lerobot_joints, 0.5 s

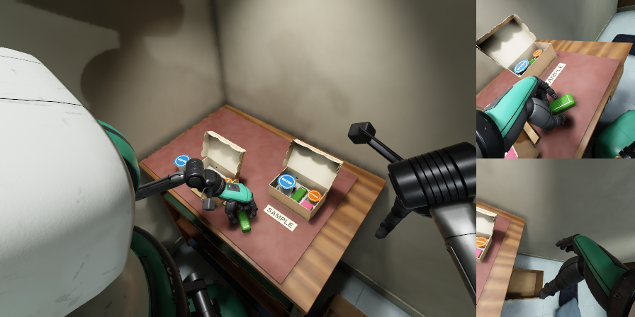R joints 84 37 -64 111 -126 96 -117, 510 -81 296, 0 0 -100, 100 0 0, 96, tips 15 -12 123, 21 106 124, 4 106 125, -13 107 122, -28 104 102. L joints -30 25 6 139 34 -65 6, 316 193 32, -5 -22 -98, -98 22 0, 24, tips 15 -20 124, 15 -74 126, 6 -43 74, -10 -41 66, -21 -39 60. Torso joints 287. Base. Camera 180 -144 687, 26 63 -73, 89 -45 -7
{"right_j1.pos": 83.9, "right_j2.pos": 37.3, "right_j3.pos": -64.2, "right_j4.pos": 110.9, "right_j5.pos": -126.3, "right_j6.pos": 96.2, "right_j7.pos": -117.1, "right_grip.pos": 100, "right_thumb_x.pos": 14.9, "right_thumb_y.pos": -12.0, "right_thumb_z.pos": 123.1, "right_index_x.pos": 21.1, "right_index_y.pos": 105.6, "right_index_z.pos": 124.2, "right_middle_x.pos": 3.9, "right_middle_y.pos": 106.3, "right_middle_z.pos": 125.3, "right_ring_x.pos": -12.6, "right_ring_y.pos": 106.7, "right_ring_z.pos": 121.6, "right_little_x.pos": -28.2, "right_little_y.pos": 104.4, "right_little_z.pos": 102.2, "left_j1.pos": -29.6, "left_j2.pos": 24.6, "left_j3.pos": 5.7, "left_j4.pos": 138.9, "left_j5.pos": 33.7, "left_j6.pos": -65.2, "left_j7.pos": 5.7, "left_grip.pos": 25, "left_thumb_x.pos": 15.0, "left_thumb_y.pos": -19.7, "left_thumb_z.pos": 124.5, "left_index_x.pos": 14.8, "left_index_y.pos": -73.9, "left_index_z.pos": 125.7, "left_middle_x.pos": 6.2, "left_middle_y.pos": -43.3, "left_middle_z.pos": 74.0, "left_ring_x.pos": -9.7, "left_ring_y.pos": -40.7, "left_ring_z.pos": 66.1, "left_little_x.pos": -21.1, "left_little_y.pos": -38.9, "left_little_z.pos": 59.8, "t1.pos": 287.2, "forward.pos": 0.0, "left.pos": 0.0, "turn_left.pos": 0.0}

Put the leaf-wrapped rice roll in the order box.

{"right_j1.pos": 83.9, "right_j2.pos": 37.3, "right_j3.pos": -64.2, "right_j4.pos": 111.0, "right_j5.pos": -126.3, "right_j6.pos": 96.2, "right_j7.pos": -117.1, "right_grip.pos": 100, "right_thumb_x.pos": 14.9, "right_thumb_y.pos": -12.0, "right_thumb_z.pos": 123.1, "right_index_x.pos": 21.1, "right_index_y.pos": 105.6, "right_index_z.pos": 124.3, "right_middle_x.pos": 3.9, "right_middle_y.pos": 106.3, "right_middle_z.pos": 125.3, "right_ring_x.pos": -12.6, "right_ring_y.pos": 106.7, "right_ring_z.pos": 121.6, "right_little_x.pos": -28.2, "right_little_y.pos": 104.3, "right_little_z.pos": 102.2, "left_j1.pos": -29.7, "left_j2.pos": 24.6, "left_j3.pos": 5.7, "left_j4.pos": 138.9, "left_j5.pos": 33.6, "left_j6.pos": -65.0, "left_j7.pos": 5.6, "left_grip.pos": 15, "left_thumb_x.pos": 15.1, "left_thumb_y.pos": -26.0, "left_thumb_z.pos": 124.5, "left_index_x.pos": 14.9, "left_index_y.pos": -65.3, "left_index_z.pos": 125.7, "left_middle_x.pos": 6.2, "left_middle_y.pos": -43.4, "left_middle_z.pos": 74.3, "left_ring_x.pos": -9.7, "left_ring_y.pos": -40.8, "left_ring_z.pos": 66.1, "left_little_x.pos": -21.3, "left_little_y.pos": -39.3, "left_little_z.pos": 59.4, "t1.pos": 287.3, "forward.pos": -0.1, "left.pos": 0.1, "turn_left.pos": 0.0}
